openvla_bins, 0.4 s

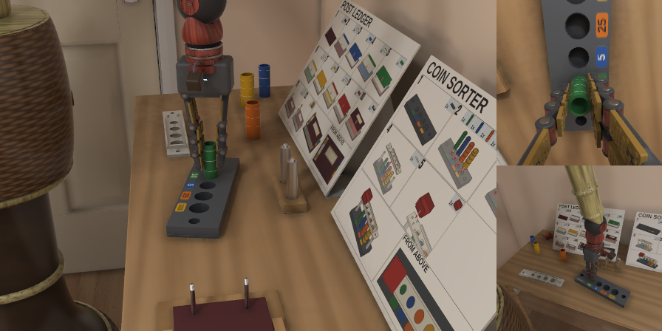R -69 -19 1167, 3 90 43, -99 -2 11, 23. Base. Camera 1302, -3 -90 -43

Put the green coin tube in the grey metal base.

128 128 128 128 128 128 73 128 128 128
